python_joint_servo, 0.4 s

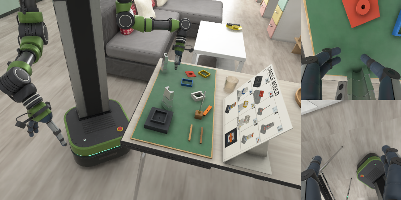R joints 14 11 83 37 -66 116, 600 -288 861, 13 -1 -99, -75 -66 -9, 126, tips 0 -75 146, 12 74 147, -12 74 147. L joints 70 -6 95 39 -102 74, 252 496 809, 0 0 -100, 77 -64 1, 42, tips 0 30 146, 12 -29 146, -12 -29 146. Torso joints 709. Base. Camera 1228 -200 1518, -67 36 -65, 43 90 6
right.servo_j([0.251, 0.185, 1.456, 0.642, -1.151, 2.017])
right.gripper.move(0.126)
right.move_thumb(0.000, -0.075, 0.146)
right.move_index(0.012, 0.074, 0.147)
right.move_middle(-0.012, 0.074, 0.147)
left.servo_j([1.226, -0.103, 1.660, 0.673, -1.780, 1.297])
left.gripper.move(0.042)
left.move_thumb(0.000, 0.030, 0.146)
left.move_index(0.012, -0.029, 0.146)
left.move_middle(-0.012, -0.029, 0.146)
torso.move(0.709)
base.move(0.000, 0.000, 0.000)

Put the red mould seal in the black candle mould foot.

right.servo_j([0.250, 0.186, 1.455, 0.642, -1.150, 2.016])
left.servo_j([1.189, -0.038, 1.591, 0.675, -1.764, 1.312])
left.gripper.move(0.043)
left.move_index(0.012, -0.030, 0.147)
left.move_middle(-0.012, -0.030, 0.147)
